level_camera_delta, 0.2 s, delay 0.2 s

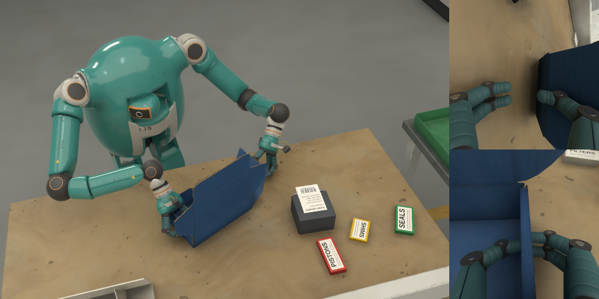R -201 1306 973, 40 75 -53, -77 -3 -63, 4, tips 0 -9 128, 12 12 130, -12 12 130. L 55 1287 1205, -34 67 -66, -54 -72 -44, 36, tips 0 27 129, 12 -26 131, -12 -26 131. Base. Camera 2180, -4 69 72, 100 5 0

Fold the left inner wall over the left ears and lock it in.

R501510499499500499496t500511493i500489495m500489494 L472488476494500507511t500508501i500494500m500495500
